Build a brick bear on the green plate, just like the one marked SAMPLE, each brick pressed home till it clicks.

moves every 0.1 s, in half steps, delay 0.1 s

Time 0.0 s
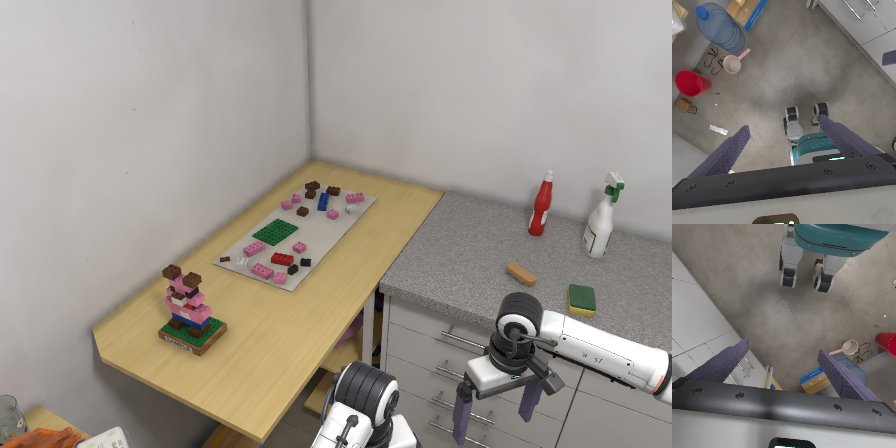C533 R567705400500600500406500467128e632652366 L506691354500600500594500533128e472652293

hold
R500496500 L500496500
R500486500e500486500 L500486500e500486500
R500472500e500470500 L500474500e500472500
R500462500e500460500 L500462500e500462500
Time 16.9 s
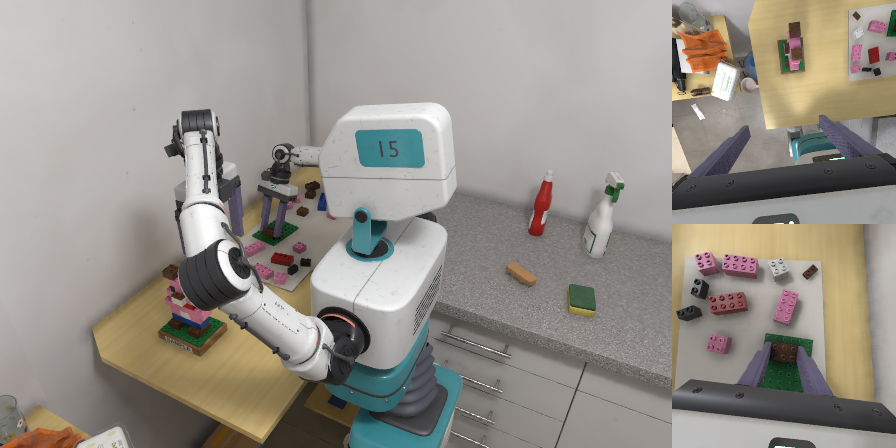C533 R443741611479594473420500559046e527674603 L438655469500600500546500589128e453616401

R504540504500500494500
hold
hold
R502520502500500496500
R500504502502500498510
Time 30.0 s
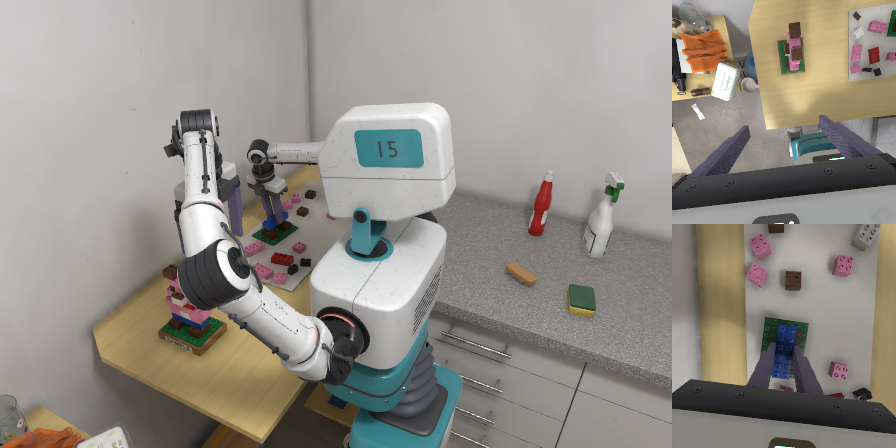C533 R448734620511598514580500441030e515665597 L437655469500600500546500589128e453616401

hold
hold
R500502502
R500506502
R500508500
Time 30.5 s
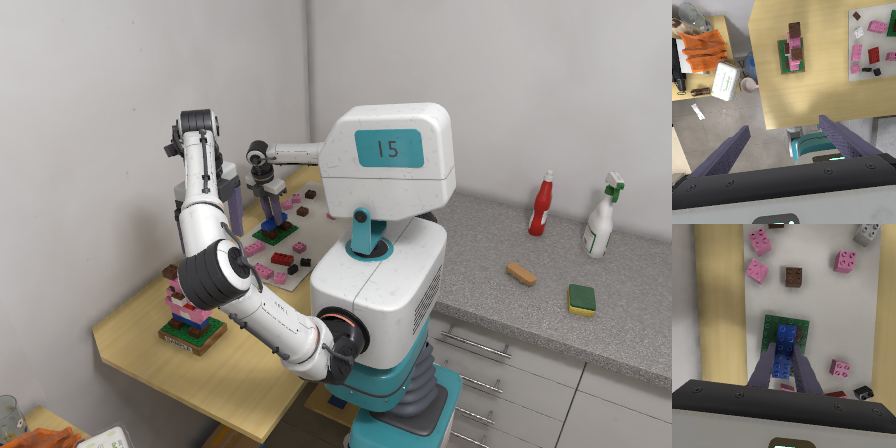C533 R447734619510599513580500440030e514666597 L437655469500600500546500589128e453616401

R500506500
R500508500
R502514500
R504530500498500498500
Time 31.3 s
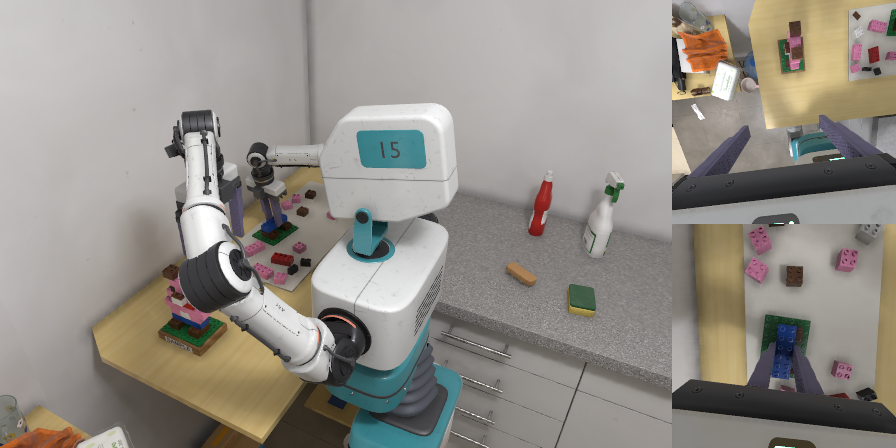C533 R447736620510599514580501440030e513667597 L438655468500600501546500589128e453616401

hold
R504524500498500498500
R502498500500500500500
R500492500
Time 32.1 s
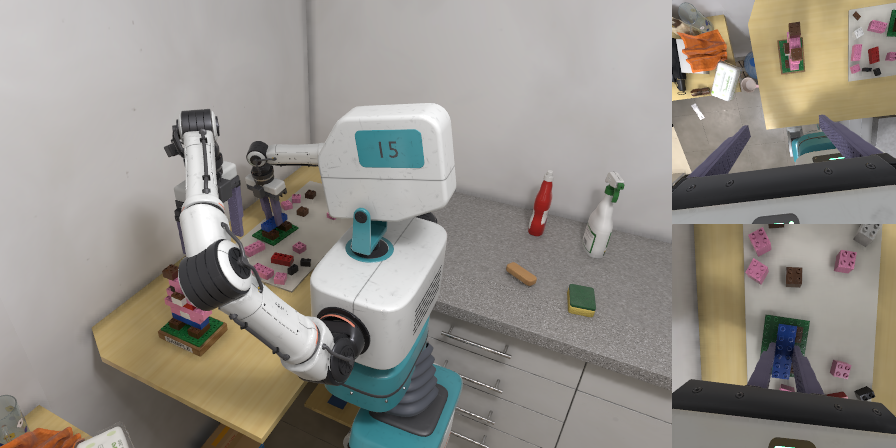C533 R447735619510599514580500440030e514666597 L437655469500600500546500589128e454616401

R502504500498500502500
R502506500
R500506500
R500508498
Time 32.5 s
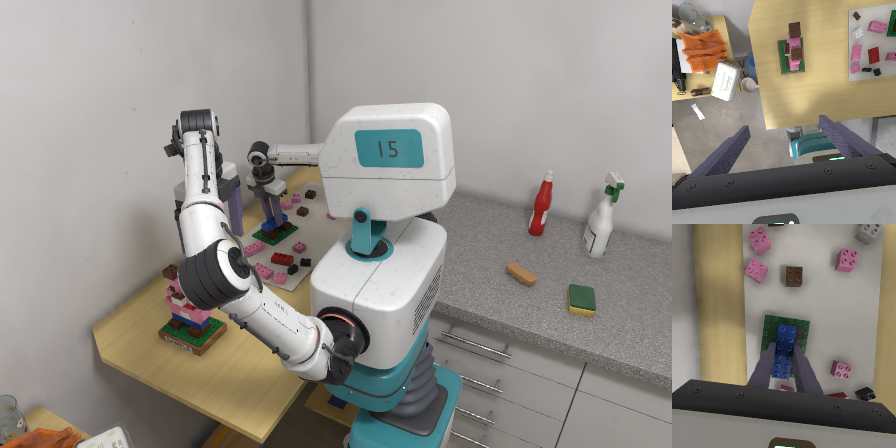C533 R447735620509599513580500440030e515666597 L437655469500600500546500589128e453616401

R500514500
R502530500498500498500
R504548502496500496500
R506548502
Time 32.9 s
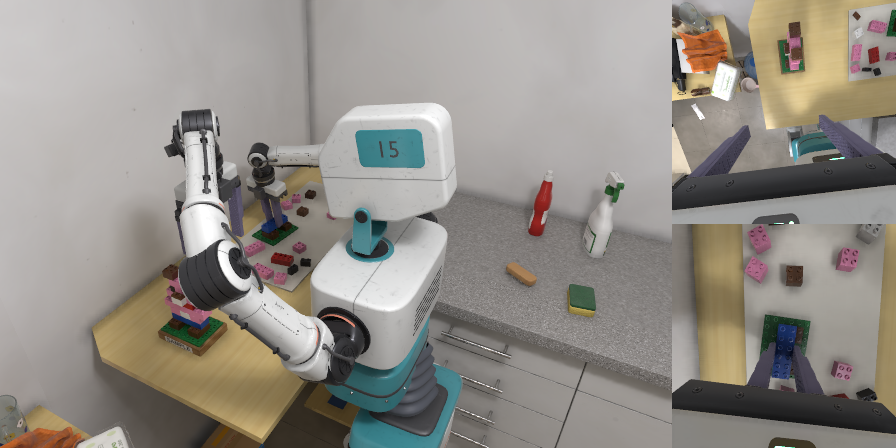C533 R447736619510599514580500440030e514667597 L438655468500600500546500589128e453616401

R506546502
hold
hold
R502524500498500498500
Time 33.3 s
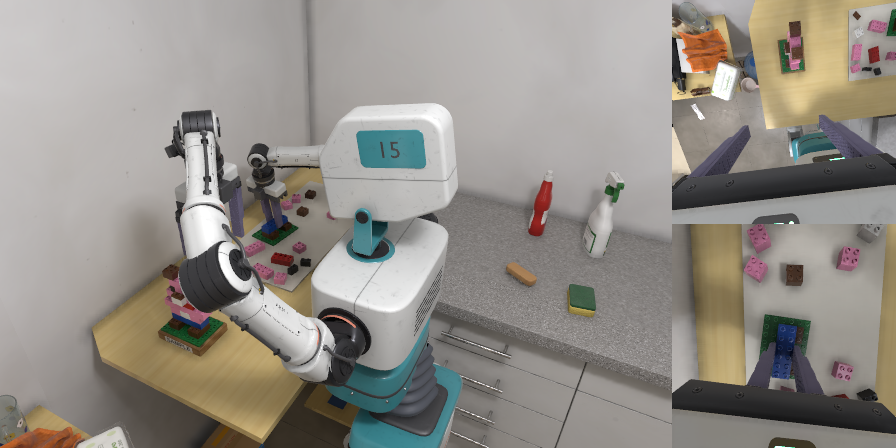C533 R447737619510599513580500441030e514667597 L438655468500600501546500589128e453616401

R500504500498500500510
R500500500
R500500500500500500500
hold
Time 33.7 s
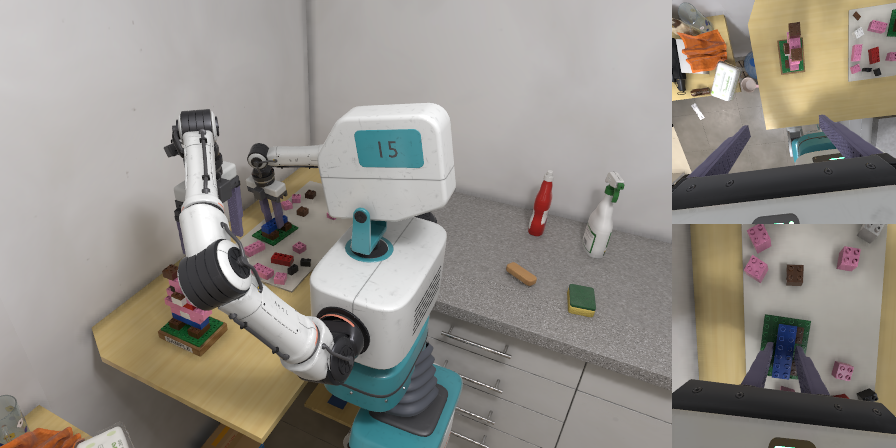C533 R447737620510599513580500440040e514667597 L437655469500600500546500589128e453616401

R500496498
R496474494
R491454482498496502507
R472460441496482504500
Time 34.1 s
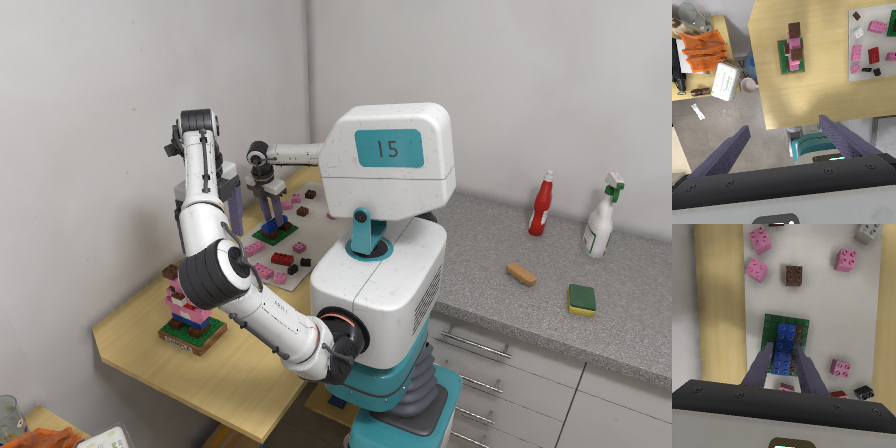C533 R447733618510599513581500441047e514666597 L437655469500600500546500589128e454616401

R454478400492468504500
R443492380488458504500e471490481
R441500376486452505500e465492479
R443510376486454505500
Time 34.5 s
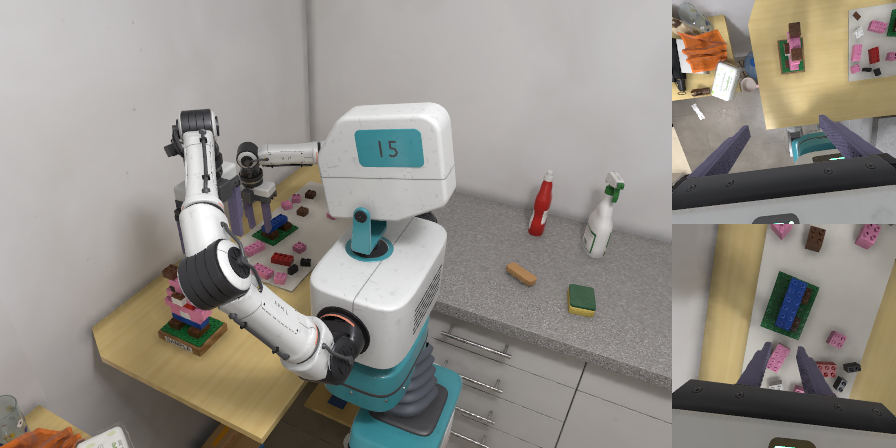C533 R437729597504600508593499464047e510663594 L437655469500600500546500589128e454616401

R448520384488458504500
R461532416492470502500
R476538451494484502500
R491528480496494502500
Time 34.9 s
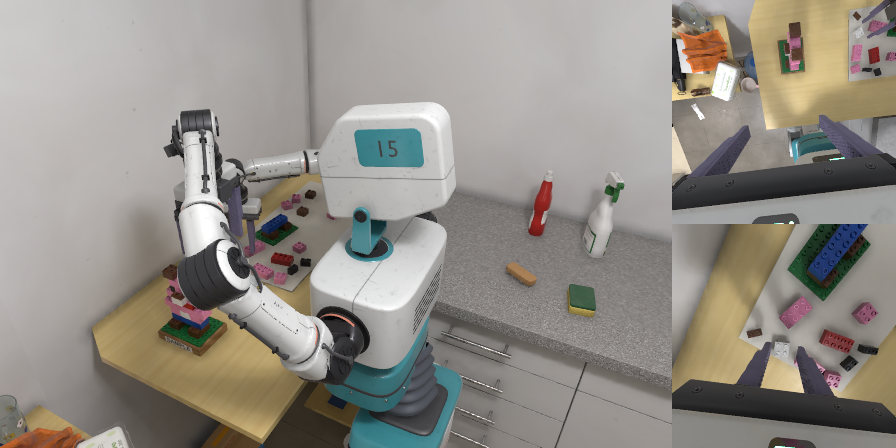C533 R427734575501600501599499490047e501664588 L437655469500600500546500589128e453616401

R498510494
hold
hold
R500500502
hold
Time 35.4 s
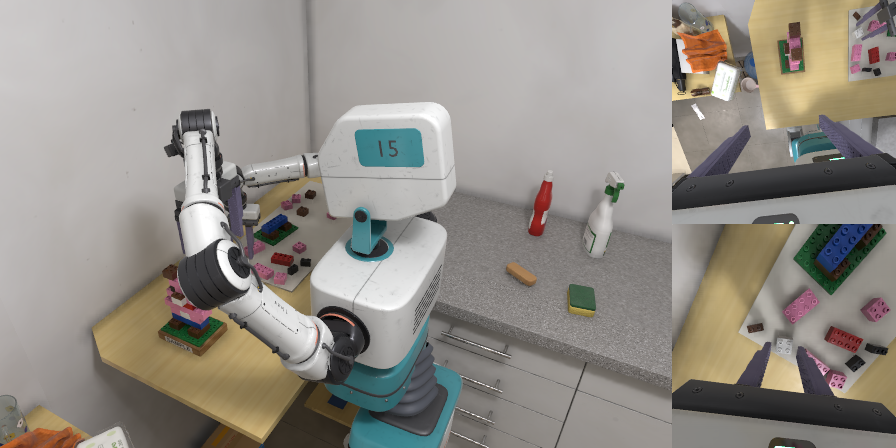C533 R426736573500600500600500491047e500666588 L437655469500600500546500589128e453616401

R500500502
R500500502
hold
hold
R500510500
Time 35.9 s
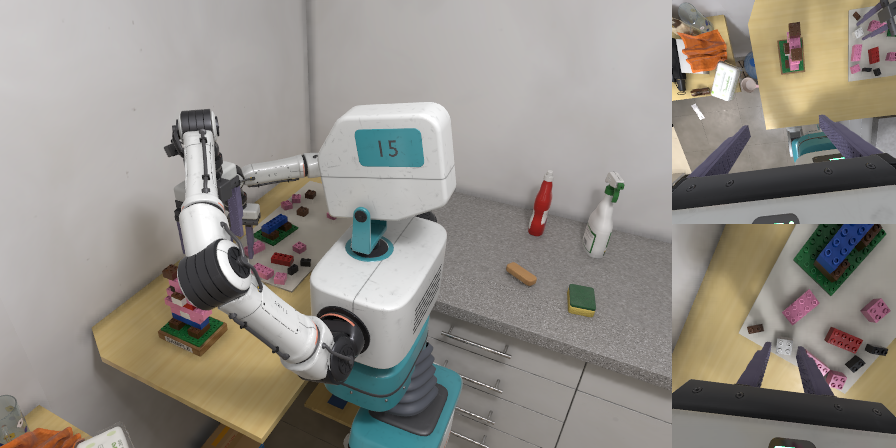C533 R426736574500600500600500491047e500666588 L437655469500600500546500589128e453616401

R500520500
R500528502500498500500
R500528502
R502524500
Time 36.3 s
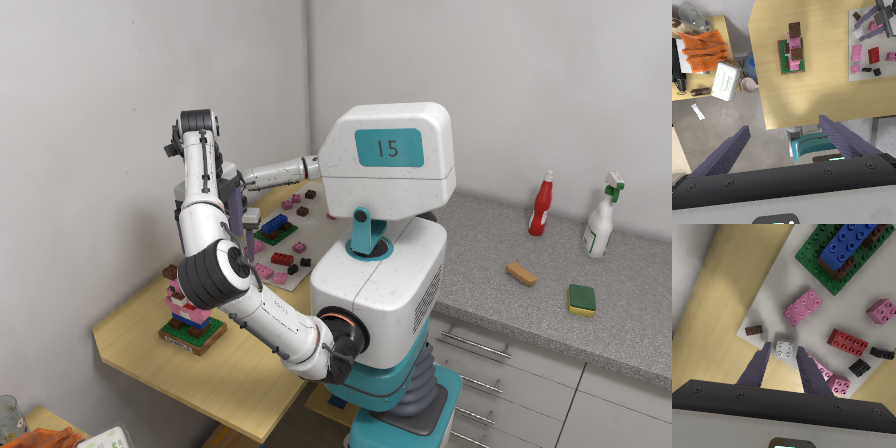C533 R426740574500600500600500492047e500668588 L437655469500600500546500589128e453616401

R500516500500500500460
R500508500500500500460
R500506500500500500460
hold
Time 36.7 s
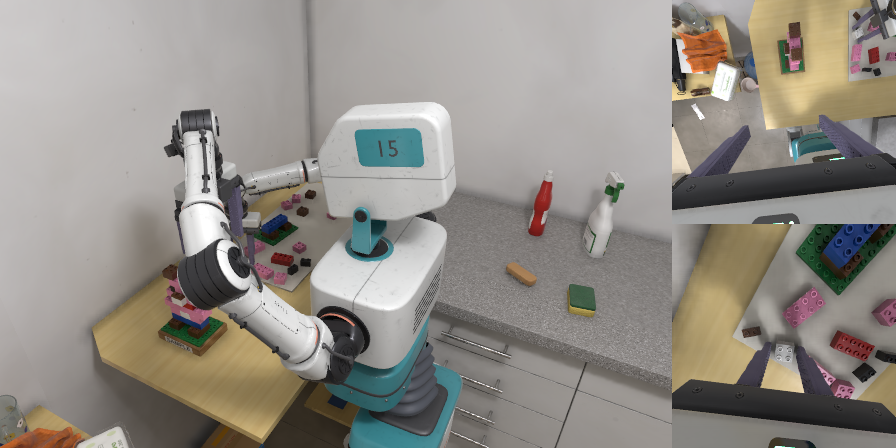C533 R426743574500600500600500492045e500670589 L437655469500600500546500589128e453616401

R500502500500500500465
hold
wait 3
R504472504500494500500
R509444516500484500500
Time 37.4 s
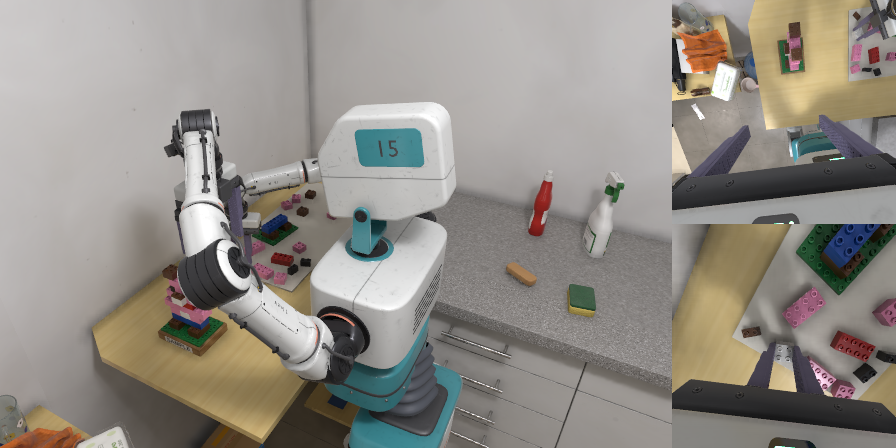C533 R426743574500600500600500493030e500670589 L437655469500600500546500589128e453616401

R524432553500462500500
R541440590500438500500
R550458612500424500500
R553478620500418498500
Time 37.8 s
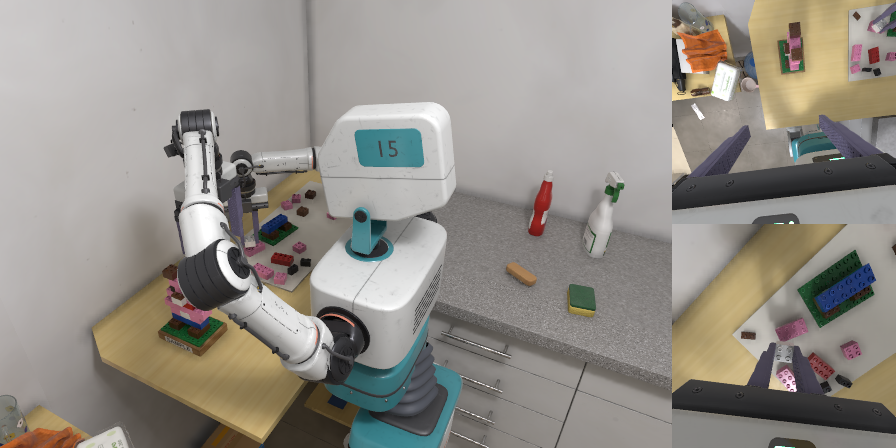C533 R433730588499600500596501528030e506666592 L437655469500600500546500589128e453616401

R555490622500418498500
R554496618500426500500
R540508594502448500500
R528516561502470500500
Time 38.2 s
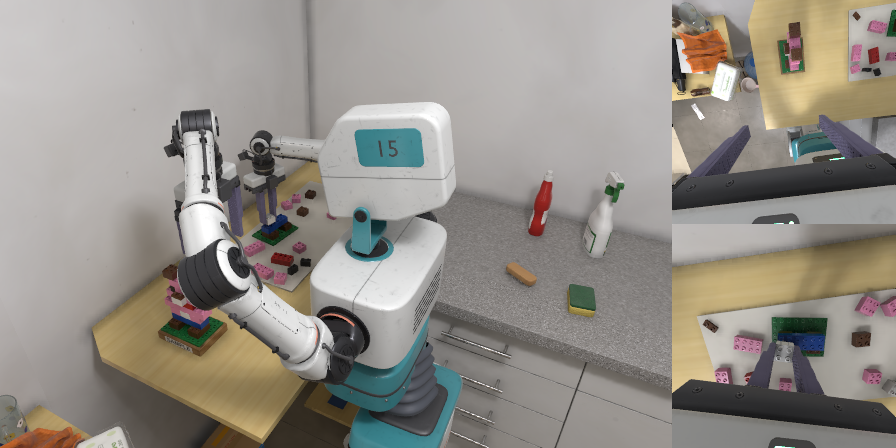C533 R444728614500600499566501575030e517667598 L437655469500600500546500589128e453616401

R513514529
hold
hold
hold
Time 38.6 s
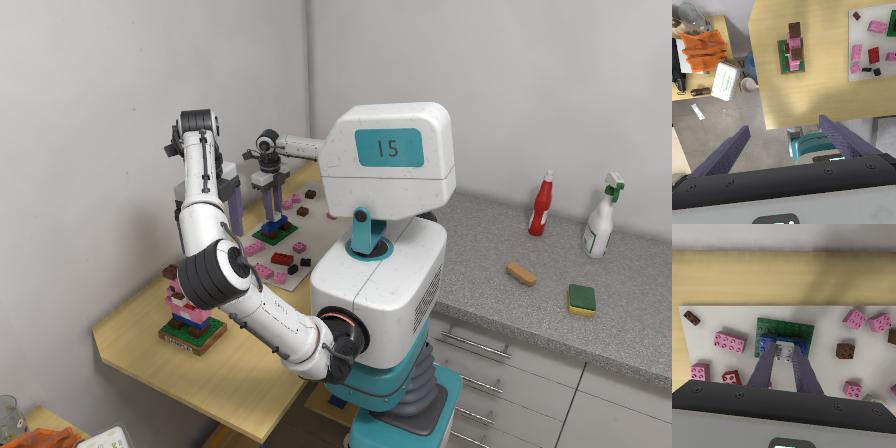C533 R447730620500600500560500580030e519669599 L437655469500600500546500589128e453616401

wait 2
R498498498
hold
R500500498
hold
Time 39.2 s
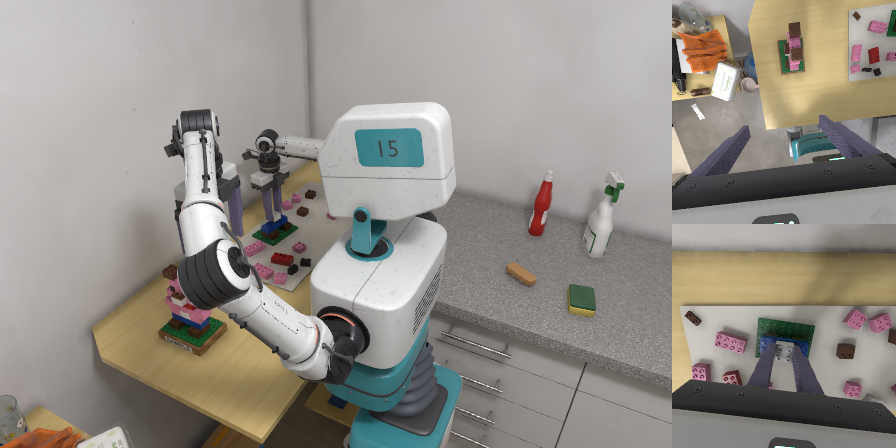C533 R447730619500600500560500580030e519669599 L437655469500600500546500589128e453616401

hold
R500504500
R500506500
R500506500
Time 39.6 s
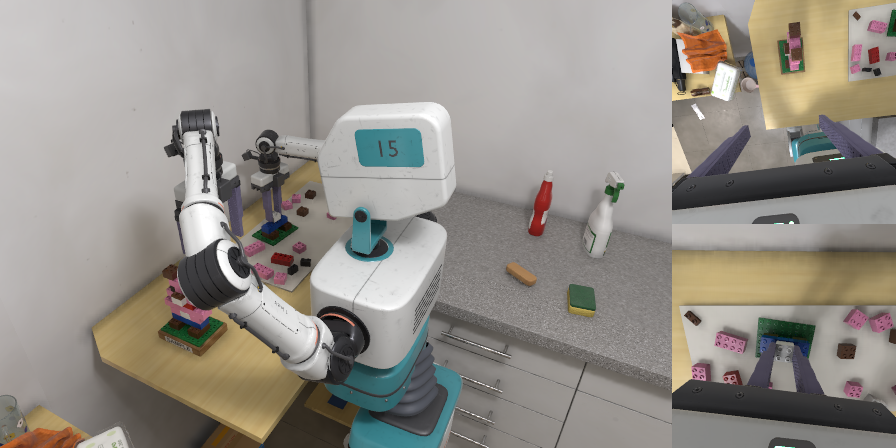C533 R447730619500600500560500580030e519669599 L437655469500600500546500589128e453616401

R500506500500498500500
R500510500
R502514502
R504524502498500498500
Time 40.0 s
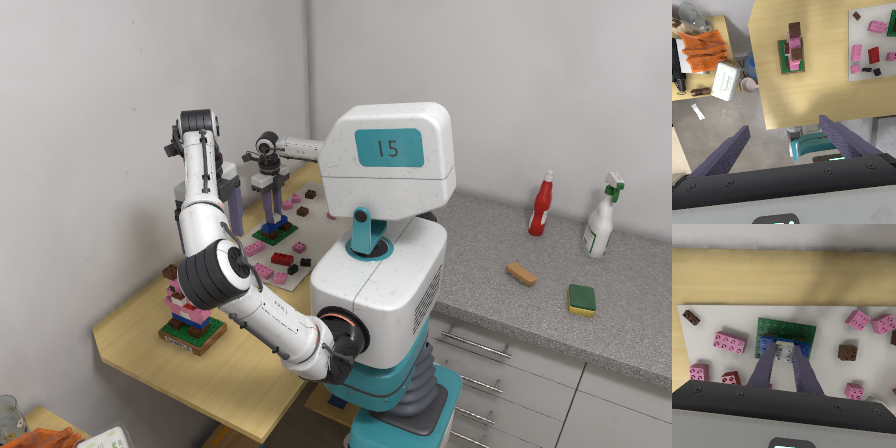C533 R446732619500600500559500581030e519669600 L437655469500600500546500589128e453616401

R506538502
R506540502
hold
hold
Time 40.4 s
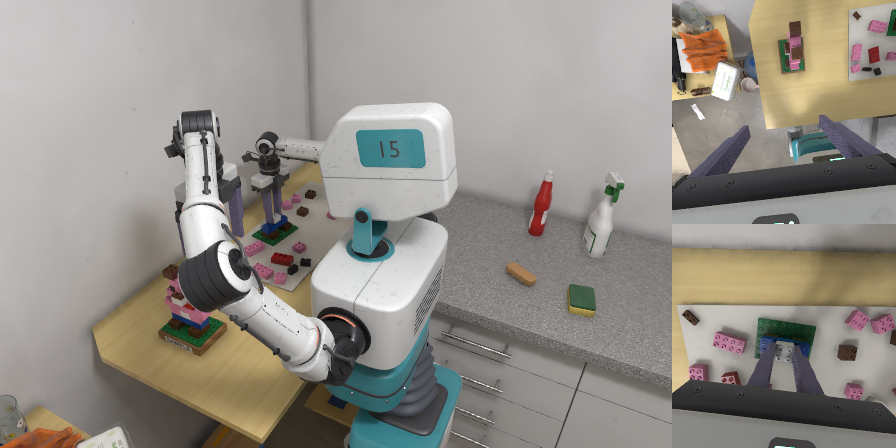C533 R446732619500600500559500581030e518670599 L438655468500600501546500589128e453616401

hold
R504516502
R502496502498502500500
R502492500
R500492498
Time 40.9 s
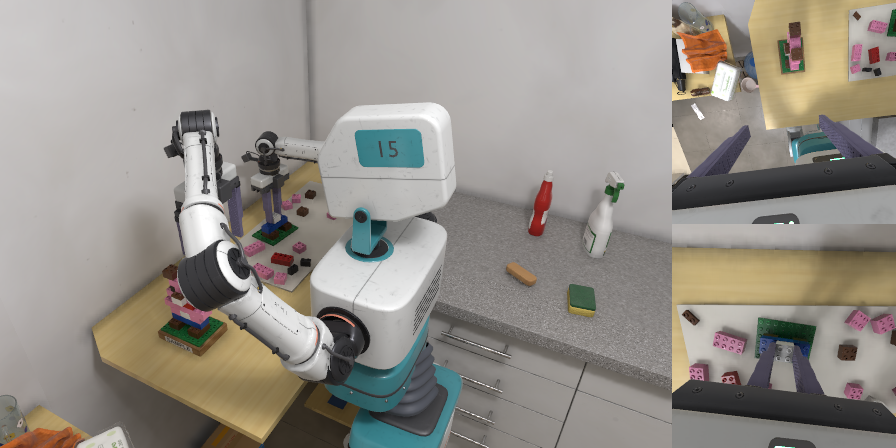C533 R447731619500600500559500580030e519669599 L437655469500600500546500589128e453616401

hold
hold
hold
R500502500
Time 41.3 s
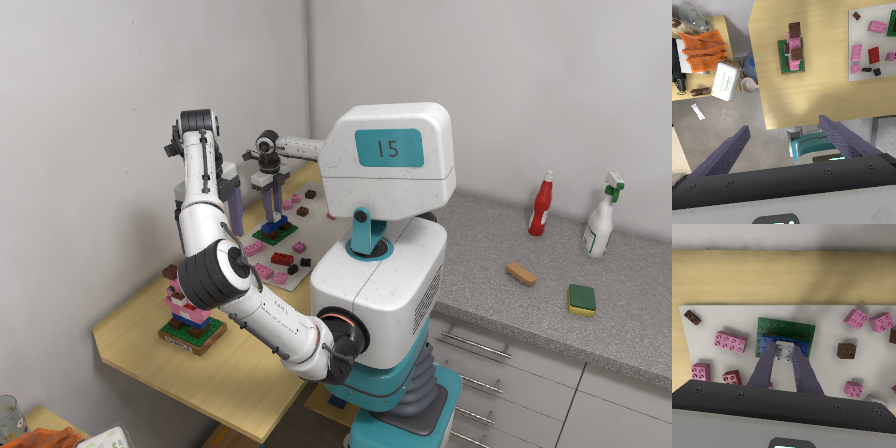C533 R447730619500600500560500580030e519669599 L437655469500600500546500589128e453616401

R500504500
R500508500e498498500
R500510500e498498500
R500512500e500498500
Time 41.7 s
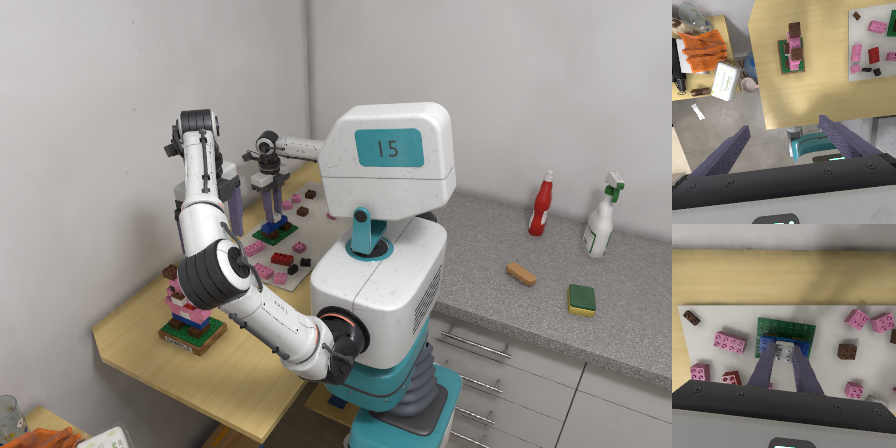C533 R447731619500600499560500580030e519669599 L437655469500600500546500589128e453616401

R502522500498500498500e498508500
R504536500
R504534500498500496500
hold
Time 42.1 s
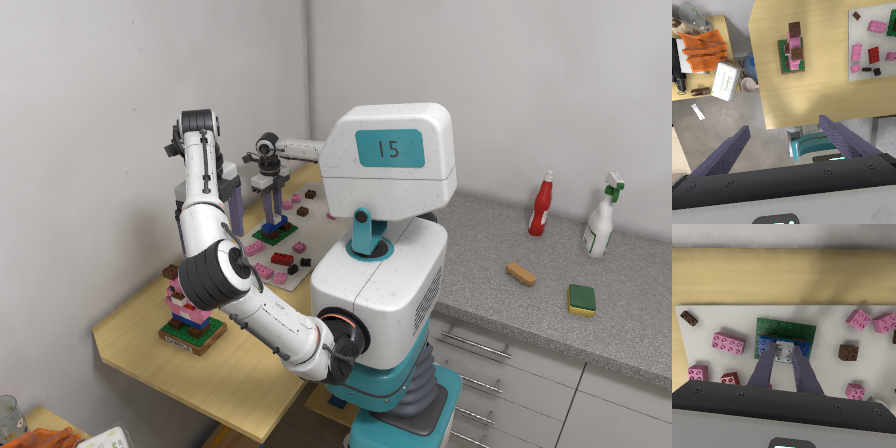C533 R447733619500600500560500580030e519669599 L438655468500600500546500589128e453616401

hold
R502516500498500498500
R500502500498500498510
R500500500
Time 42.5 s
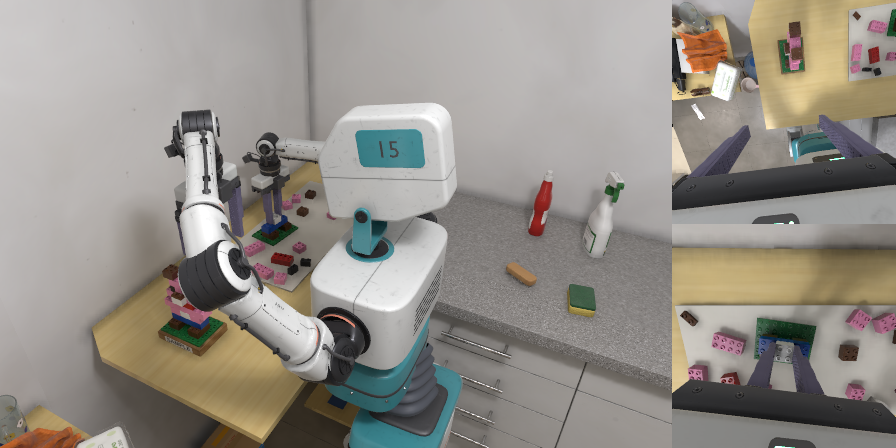C533 R447733619500600500560500580030e519669599 L437655469500600500546500589128e453616401

R500500500500500500500
hold
hold
hold
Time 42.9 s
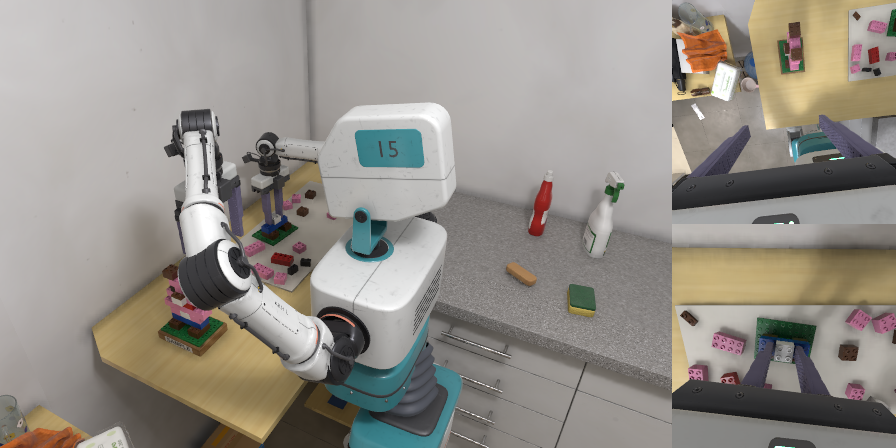C533 R447733619500600499560500580040e519669599 L437655469500600500546500589128e453616401

R500496498
R500474498500498500500
R504452494500490500507
R523456471500460500500
R542472450500430500500
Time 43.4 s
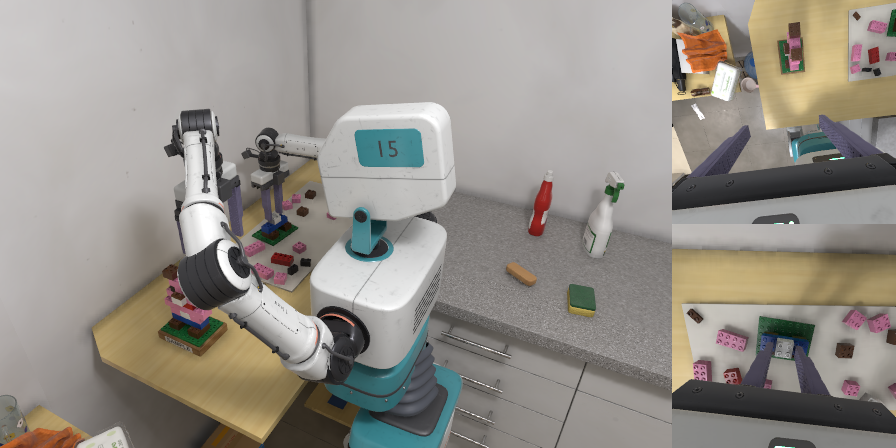C533 R447727619500600499557500582040e519667599 L437655469500600500546500589128e453616401

R550490444500414500500
R548504444500410500500
R544514448498410498500e548504510
R544518450498408498500
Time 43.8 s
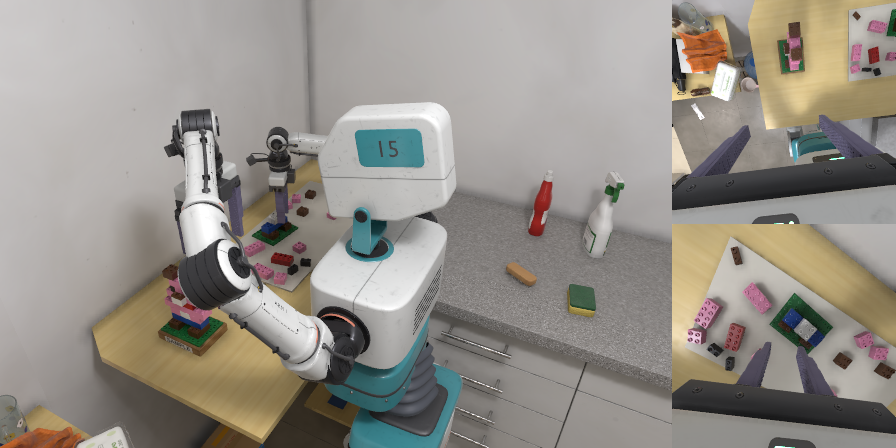C533 R457724607500600501501499600047e531667603 L437655469500600500546500589128e453616401

R544526448498410498500
R542536450498416500500
R529546463498436500500
R517548481498460500500
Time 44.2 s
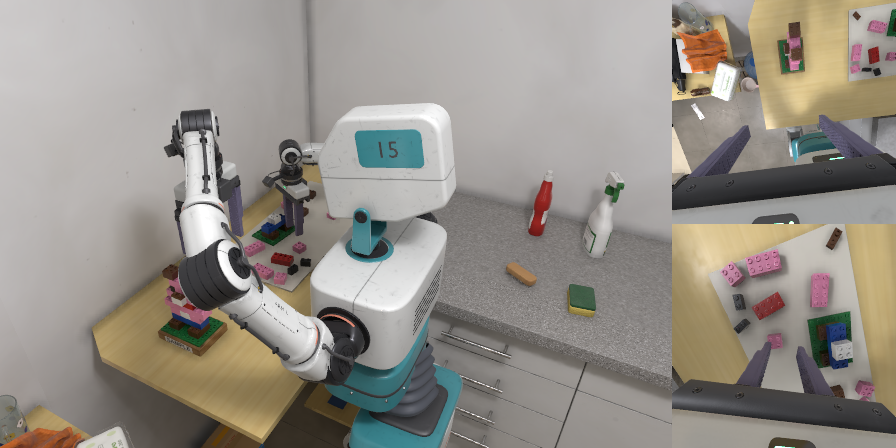C533 R466729596500600501438499579047e541670605 L437655469500600500546500589128e454616401

R506530492498482500500
hold
hold
R500510500500500498500
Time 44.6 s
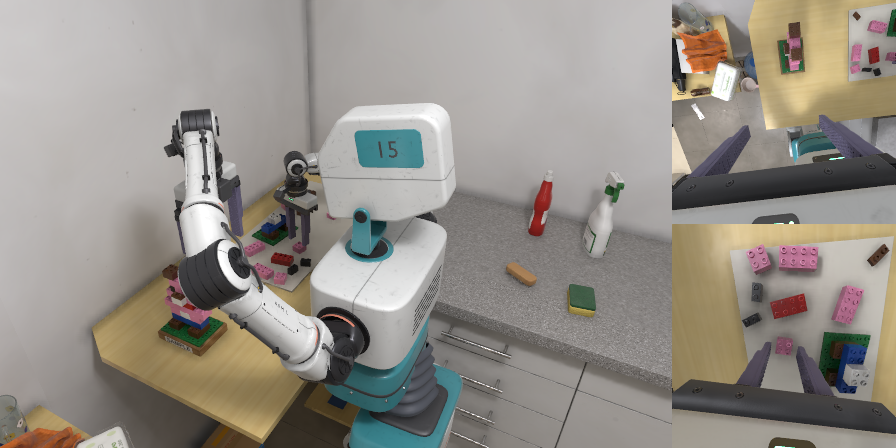C533 R468736594500600500425500566047e543672605 L437655469500600500546500589128e454616401

R500520502
R500526502500500500500
R502528502
R502522500
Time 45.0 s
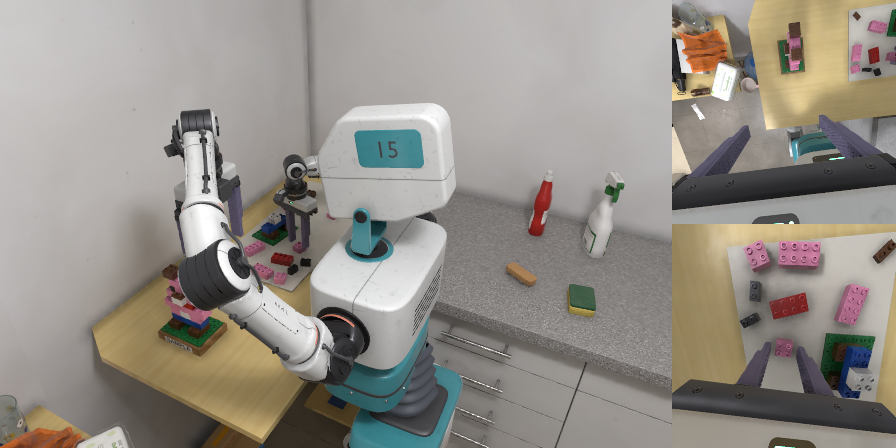C533 R468740594500600500424500565047e542673605 L437655469500600500546500589128e454616401

R500516498500500500460
R500510500500500500460
R500506500500500500460
hold
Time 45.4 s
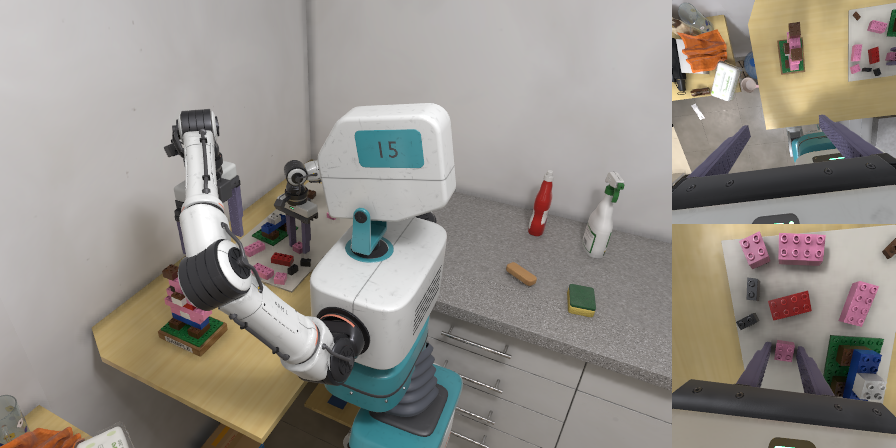C533 R469743594500600500424500565047e543675605 L437655469500600500546500589128e454616401

R498500500500500500460
R498500500500500500490
R500500500500500500490
R500500500500500500490
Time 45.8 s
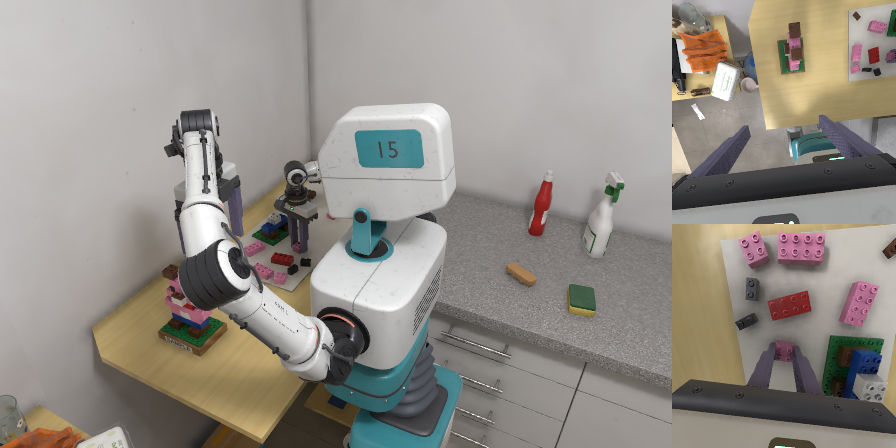C533 R468744594500600500424500566030e543675605 L437655469500600500546500589128e454616401

hold
R500500500
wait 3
R500476500
R496450504
R477426515500496500500e478468495
R457416528500494500500
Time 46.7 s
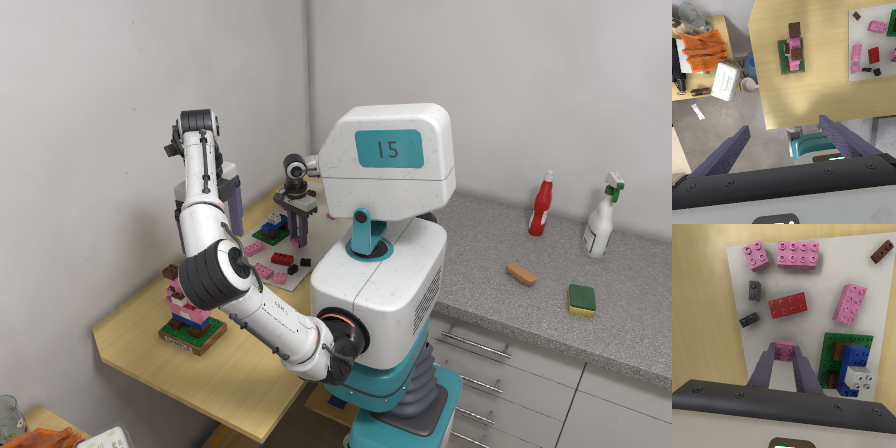C533 R468736595500600500424500565030e542673605 L437655469500600500546500589128e454616401

R432432545500494500500
R414458559500492498500
R405484564502492500500
R412504561502494502500
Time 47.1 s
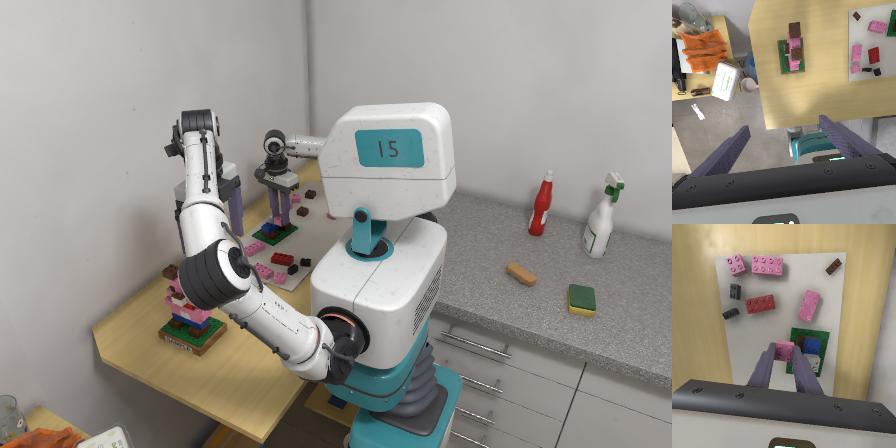C533 R452723605501600498421502561030e528667602 L437655469500600500546500589128e453616401

R444528540
R477544517
R494534508
R500512502502500500500
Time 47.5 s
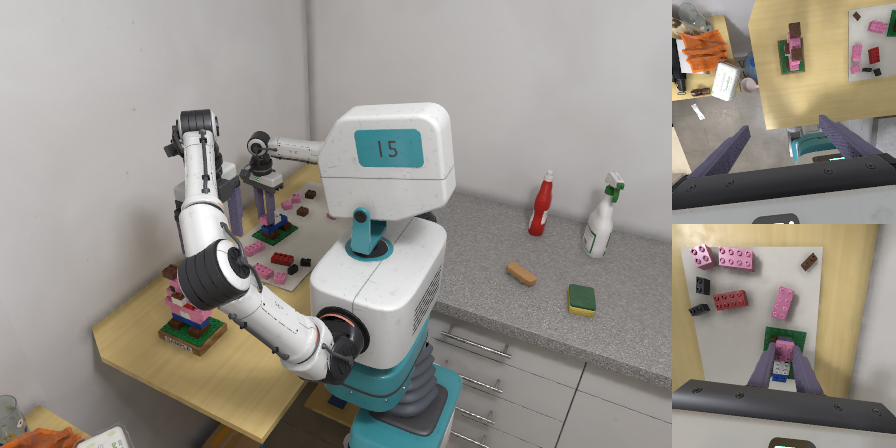C533 R442729612501600499420501559030e515669598 L437655469500600500546500589128e453616401

R500502500
hold
hold
R504502502
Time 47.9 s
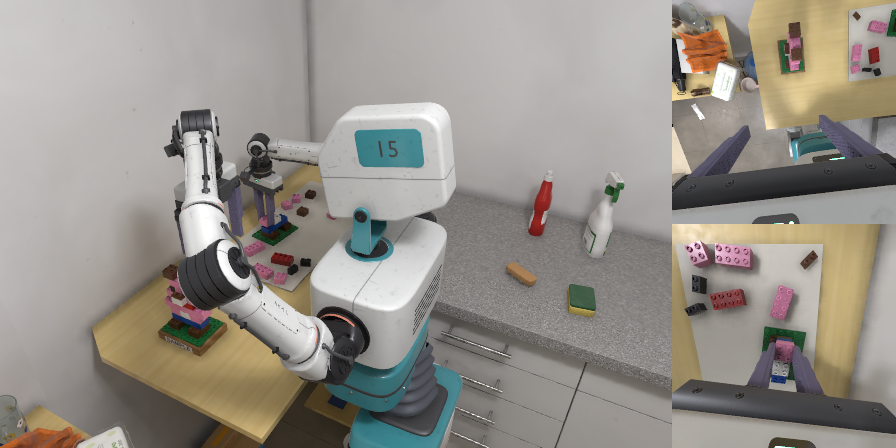C533 R441730612501600500420501559030e514669598 L437655469500600500546500589128e453616401

R506502504
R504504504
R500504502
R500506500
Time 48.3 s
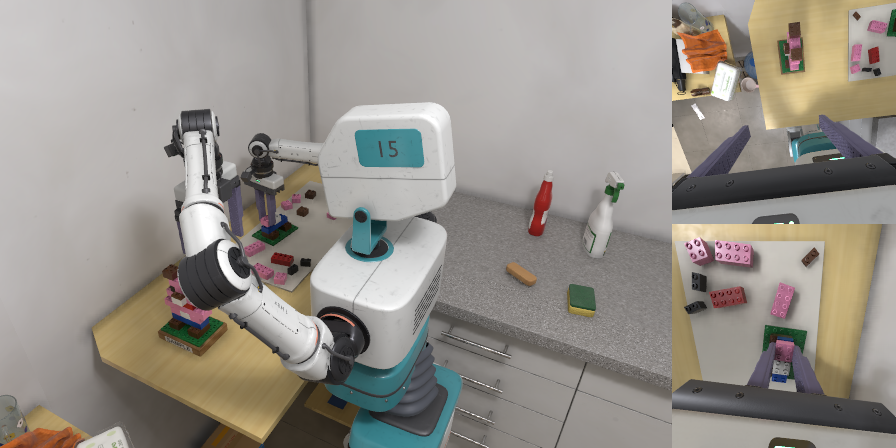C533 R442731613501600500420501559030e515670598 L437655469500600500546500589128e453616401

R500506500
R500508500
R500512500
R502522500
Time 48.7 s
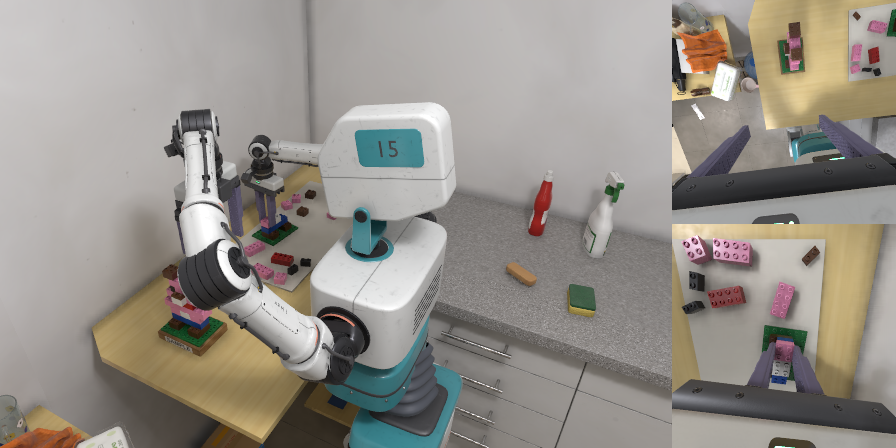C533 R442732613501600500420501559030e515670598 L437655469500600500546500589128e453616401

R504534502498500498500
R504532502
R504532502498500496500
hold
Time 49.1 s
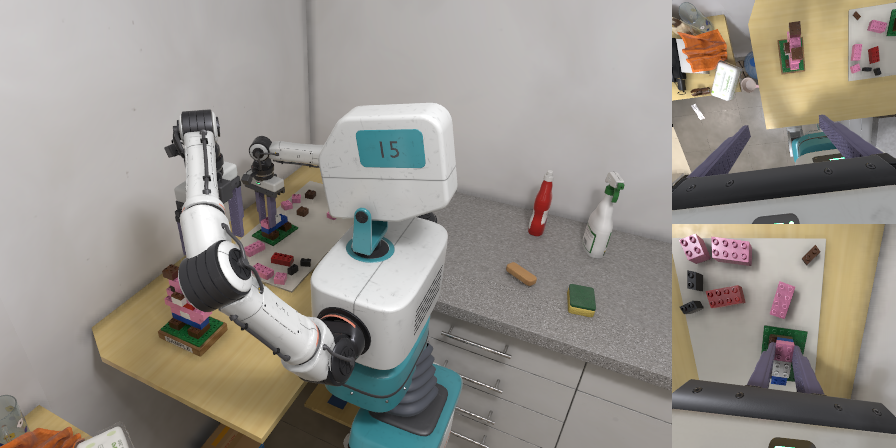C533 R442733613500600500419500559030e515671598 L438655468500600501546500589128e453616401

hold
R502516500498500498500
R500502500500500498510
R500500500
R500500500500500500500
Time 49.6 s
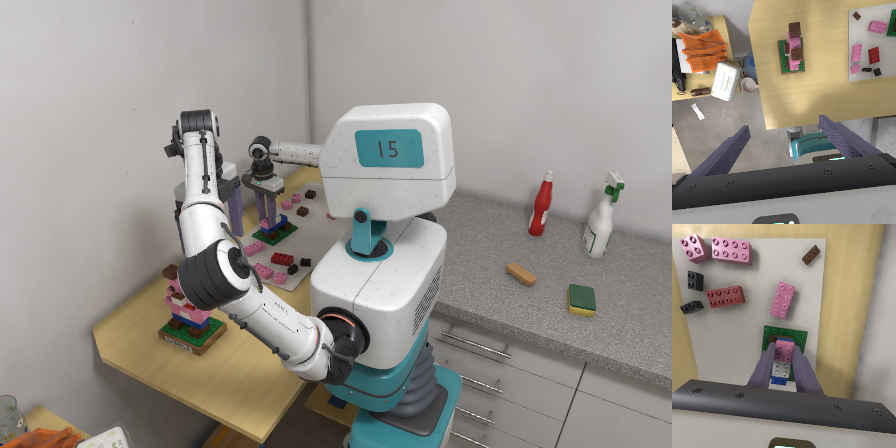C533 R442732613501600500419501559030e515671598 L437655469500600500546500589128e453616401

hold
hold
hold
R500494500
R502474500
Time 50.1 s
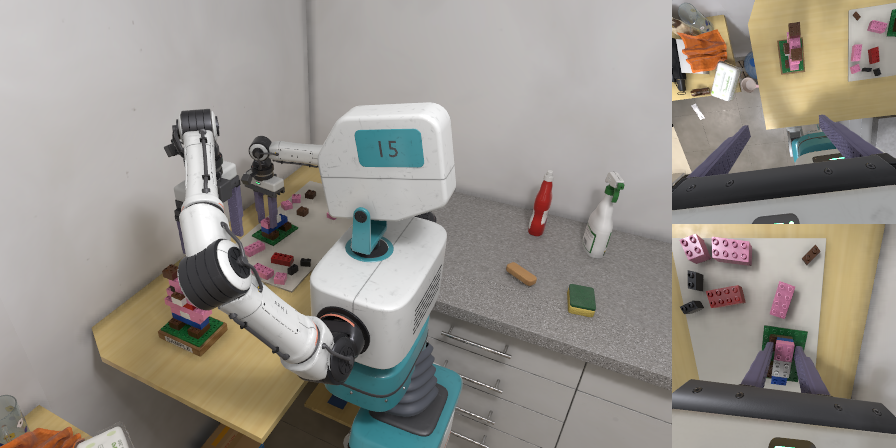C533 R442733613500600500420500559040e515671598 L437655469500600500546500589128e453616401

R510454506500500500507
R549460528
R588480549e581490527
R608502560
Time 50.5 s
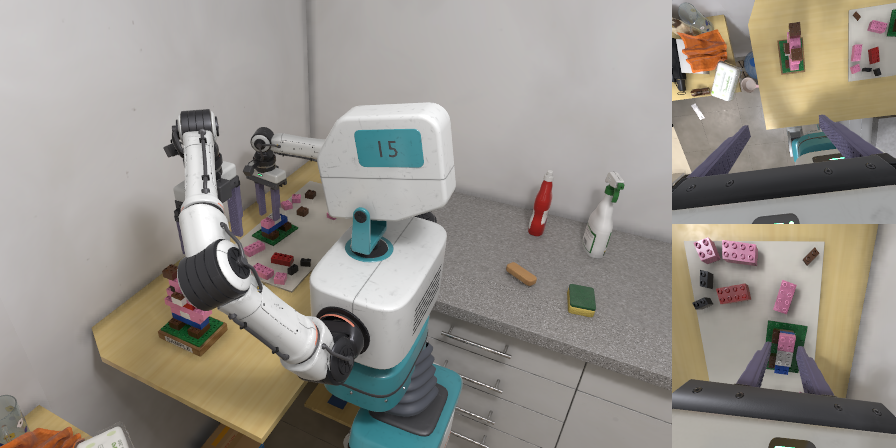C533 R447725615501600500419500559047e519668599 L437655469500600500546500589128e453616401

R612514560
R612522560
R610524560500500500500
R608528560
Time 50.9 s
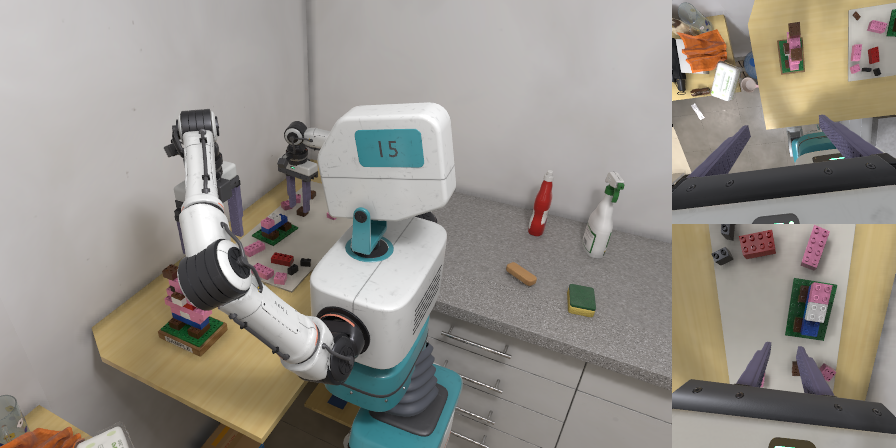C533 R471727629500600500419500559047e541670605 L437655469500600500546500589128e453616401

R602530558
R578530543
R551528528
R524518513
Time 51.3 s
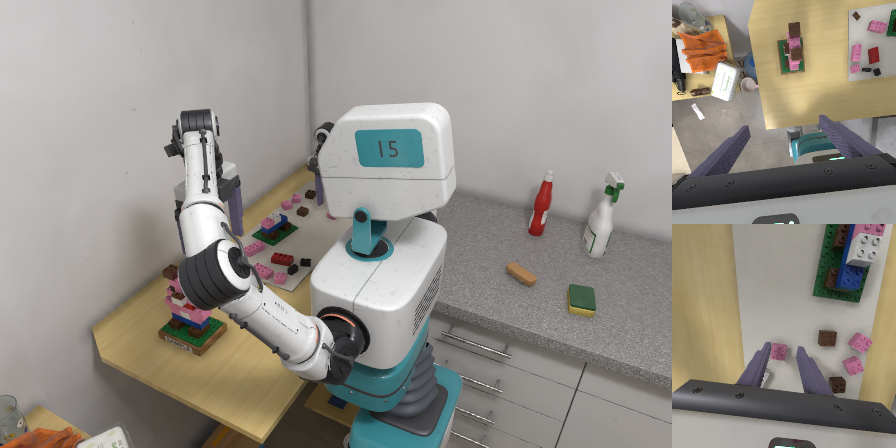C533 R492734641500600500420500559047e557675605 L437655469500600500546500589128e453616401

R506506504
hold
hold
R500510500
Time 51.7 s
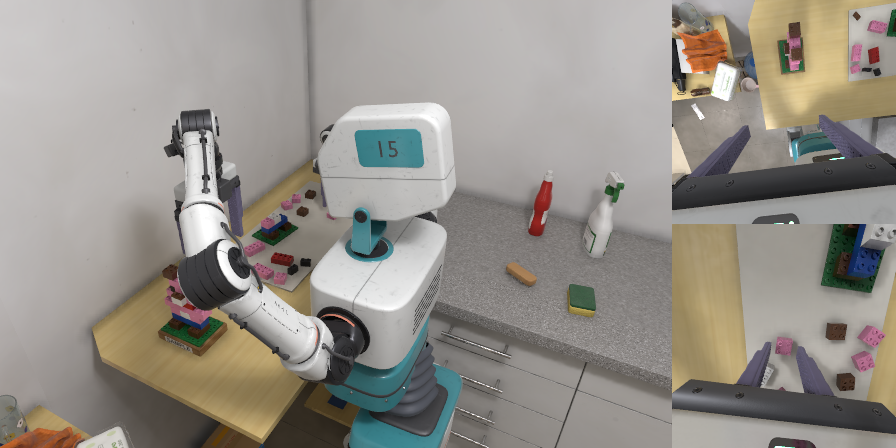C533 R495736643500600500419500559047e559676605 L437655469500600500546500589128e453616401

R502520502
R502526502
R500526500
R500522498
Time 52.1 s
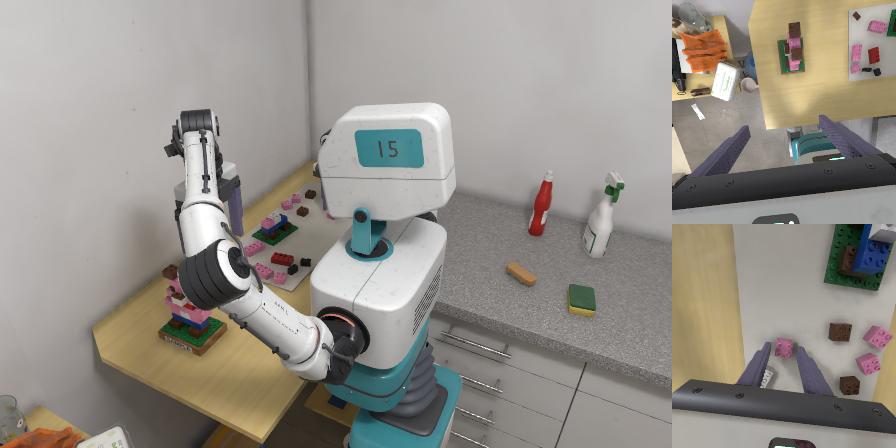C533 R495740643500600500420500559047e560677605 L437655469500600500546500589128e453616401

R500516500500500500460
R500510500500500500460
R500506500500500500460
hold
